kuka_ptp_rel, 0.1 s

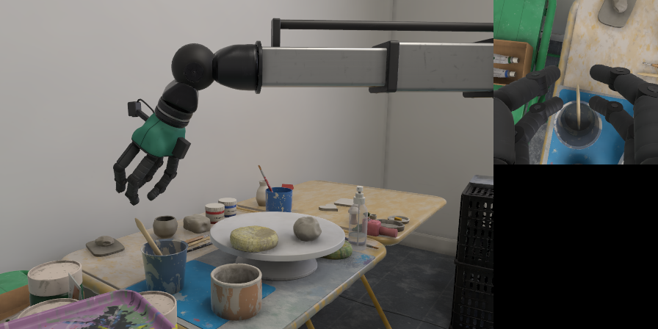R joints -89 160 183 -16 -63 126, 130 932 179, 26 44 -86, 84 -55 -3, 28, tips 18 -22 147, 18 22 147, -18 22 147, -18 -22 147. Torso joints 635. Camera -595 808 337, 98 -10 -16, -10 -99 0

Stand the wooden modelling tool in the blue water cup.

PTP_REL {A1 -0.05, A2 -0.2, A3 -0.2, A4 -0.32, A5 0.32, A6 0.20}
SET_torso({t1 9.4})
